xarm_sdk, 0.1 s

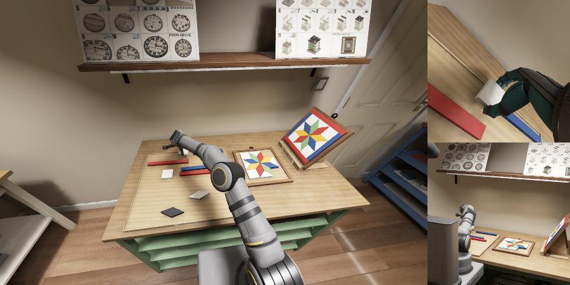R 671 251 60, 6 -1 -100, 100 -5 6, 51, tips 13 8 105, 20 72 105, 6 72 105. Base. Camera 25 149 644, 76 -10 -64, -12 -99 0
arm.set_servo_cartesian([671.0, 251.4, 60.0, 176.7, 0.2, 87.0])
arm.set_gripper_position(542)
arm.move_thumb(13.0, 7.9, 104.8)
arm.move_index(19.7, 72.0, 105.5)
arm.move_middle(5.6, 71.7, 105.0)
base.move(0.0, 0.0, 0.0)

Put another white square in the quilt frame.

arm.set_servo_cartesian([663.9, 170.7, 61.6, 177.0, 0.0, 87.2])
arm.set_gripper_position(386)
arm.move_thumb(13.1, 17.7, 104.4)
arm.move_index(20.0, 67.1, 105.4)
arm.move_middle(5.5, 65.6, 104.1)
